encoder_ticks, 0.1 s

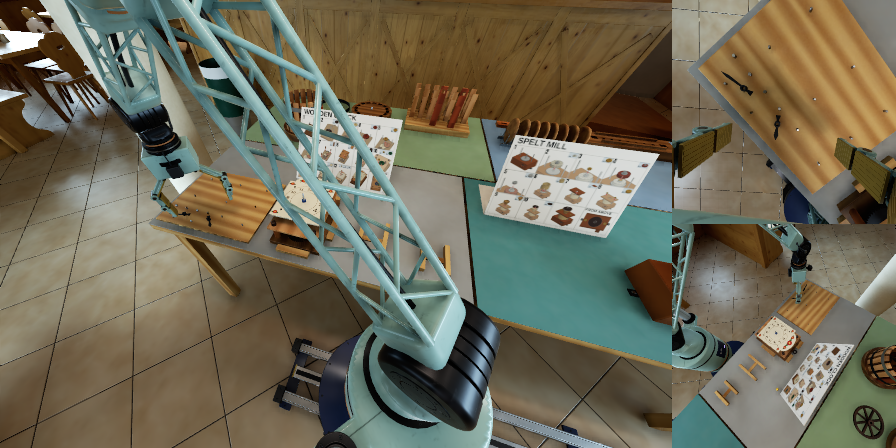R joints -22 42 95 -1 44 27, 784 304 80, -1 -2 -100, -8 -100 2, 176. Torso joints 36. Base. Head -30 50. Camera 47 172 671, 55 -32 -77, -50 -87 0
1795,2521,3133,2038,2551,2359,176,36,0,0,2048,1709,2622

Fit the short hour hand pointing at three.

1790,2530,3126,2050,2535,2353,176,36,0,0,2048,1709,2622
